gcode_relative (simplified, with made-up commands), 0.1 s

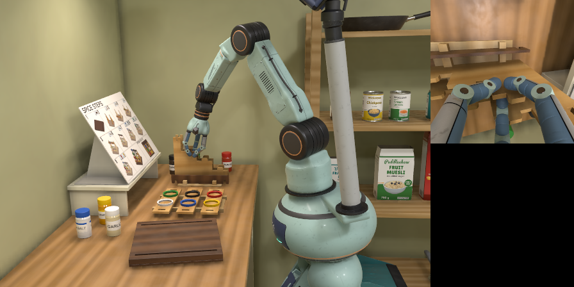R 300 -419 978, 25 -6 -97, 69 -69 22, 9, tips 0 -10 148, 10 5 147, -14 8 147. Base. Camera 428 1373 1445, -12 -97 -23, -99 13 -3

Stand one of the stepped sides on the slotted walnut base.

G91 G1 X0.0 Y0.0 Z0.0 A0.0 B0.0 C0.0 S0.0
M100 (thumb) 0.0 1.1 0.2
M100 (index) -1.2 -1.2 0.1
